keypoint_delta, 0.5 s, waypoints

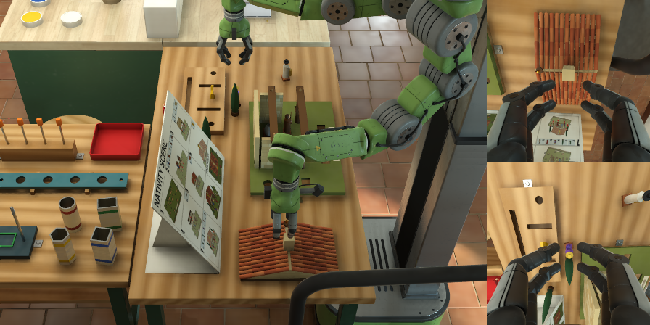R -21 1223 1665, 1 100 -1, 100 -1 0, 26, tips 18 -21 146, 18 21 146, -18 21 146, -18 -21 146. L 103 1246 1008, 0 100 0, 2 0 -100, 41, tips 18 28 147, 18 -29 146, -18 -29 146, -18 29 147. Base. Camera 1383, 0 71 70, 100 -1 0

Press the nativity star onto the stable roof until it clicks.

R492536521494501502503501502i500500500m500500500r500500500 L500500500500500504500500495t500500500i500500500m500500500r500500500 B500500500
